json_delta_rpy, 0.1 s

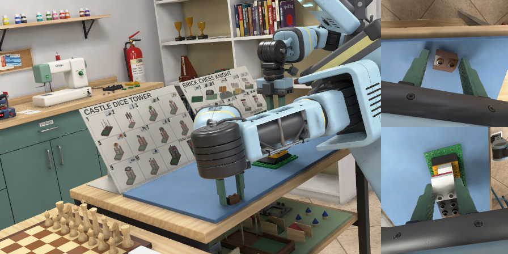R 426 -19 982, 1 0 -100, -100 2 -1, 31. L 340 339 846, 0 0 -100, 25 97 0, 48. Base. Camera -439 1209 1328, 70 -68 -23, -71 -69 -12

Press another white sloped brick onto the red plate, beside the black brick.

{"right": {"grip": 0.00}}
